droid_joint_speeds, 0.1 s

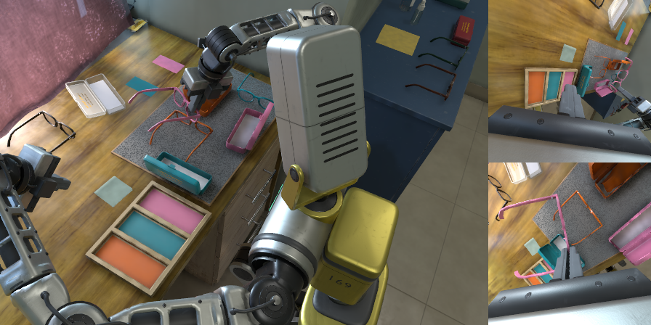R joints 130 53 -105 118 -73 83 -84, 406 -187 195, 28 8 -96, -52 -83 -22, 3. L joints 108 43 -88 70 -50 92 -150, 507 175 236, -5 -57 -82, -7 -82 57, 0. Torso joints 235. Base. Camera 33 500 961, 19 -59 -78, -90 -42 10

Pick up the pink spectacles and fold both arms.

[0.07, -0.05, 0.11, 0.59, 0.03, -0.67, -0.07, 1.00, -0.49, 0.01, 0.31, 0.31, 0.48, -0.81, -0.02, 1.00, 0.003, 0.000, 0.000, 0.00]
